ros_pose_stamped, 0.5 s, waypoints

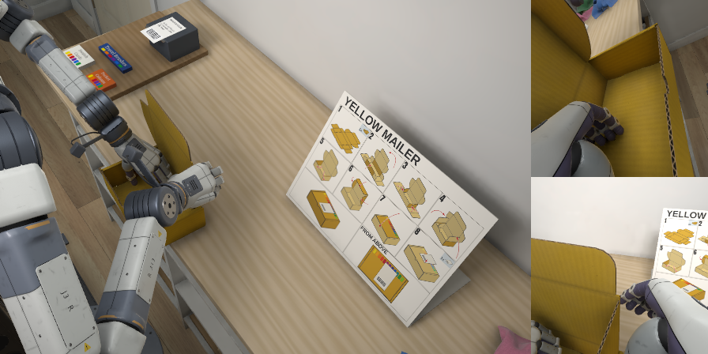R 373 -125 1028, 12 58 -80, 99 -7 10, 87, tips 15 -4 124, 21 98 125, 4 97 125, -12 97 122, -27 95 107. L 336 39 878, 0 0 -100, -41 91 0, 58, tips 15 -10 124, 21 -83 125, 4 -83 125, -13 -84 122, -27 -86 109. Base. Camera 72 -798 1907, 38 51 -77, 80 -60 0
right_pose: {position: {x: 0.3735, y: -0.1252, z: 1.0283}, orientation: {x: -0.685, y: -0.657, z: -0.259, w: 0.177}}
right_gripper: {position: 0.0869}
right_thumb: {thumb_x: 0.0152, thumb_y: -0.0044, thumb_z: 0.1238}
right_index: {index_x: 0.0214, index_y: 0.0976, index_z: 0.1255}
right_middle: {middle_x: 0.0040, middle_y: 0.0974, middle_z: 0.1251}
right_ring: {ring_x: -0.0125, ring_y: 0.0974, ring_z: 0.1220}
right_little: {little_x: -0.0267, little_y: 0.0947, little_z: 0.1070}
left_pose: {position: {x: 0.3356, y: 0.0387, z: 0.8776}, orientation: {x: 0.212, y: -0.977, z: 0.002, w: 0.001}}
left_gripper: {position: 0.0579}
left_thumb: {thumb_x: 0.0150, thumb_y: -0.0103, thumb_z: 0.1245}
left_index: {index_x: 0.0208, index_y: -0.0832, index_z: 0.1252}
left_middle: {middle_x: 0.0041, middle_y: -0.0833, middle_z: 0.1252}
left_ring: {ring_x: -0.0129, ring_y: -0.0836, ring_z: 0.1217}
left_little: {little_x: -0.0275, little_y: -0.0858, little_z: 0.1092}
base: {forward: 0.0000, left: 0.0000, turn_left: 0.000}

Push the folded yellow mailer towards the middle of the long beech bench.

right_pose: {position: {x: 0.3695, y: -0.1463, z: 1.0279}, orientation: {x: -0.685, y: -0.657, z: -0.258, w: 0.177}}
right_gripper: {position: 0.0858}
right_thumb: {thumb_x: 0.0153, thumb_y: -0.0042, thumb_z: 0.1238}
right_index: {index_x: 0.0214, index_y: 0.0970, index_z: 0.1258}
right_middle: {middle_x: 0.0040, middle_y: 0.0979, middle_z: 0.1252}
right_ring: {ring_x: -0.0124, ring_y: 0.0977, ring_z: 0.1221}
right_little: {little_x: -0.0275, little_y: 0.0980, little_z: 0.1053}
left_pose: {position: {x: 0.3327, y: 0.0264, z: 0.8850}, orientation: {x: 0.310, y: -0.951, z: -0.002, w: -0.001}}
left_gripper: {position: 0.0583}
left_thumb: {thumb_x: 0.0152, thumb_y: -0.0105, thumb_z: 0.1242}
left_index: {index_x: 0.0208, index_y: -0.0829, index_z: 0.1250}
left_middle: {middle_x: 0.0041, middle_y: -0.0830, middle_z: 0.1255}
left_ring: {ring_x: -0.0129, ring_y: -0.0833, ring_z: 0.1217}
left_little: {little_x: -0.0275, little_y: -0.0858, little_z: 0.1093}
base: {forward: 0.0000, left: 0.0001, turn_left: 0.000}
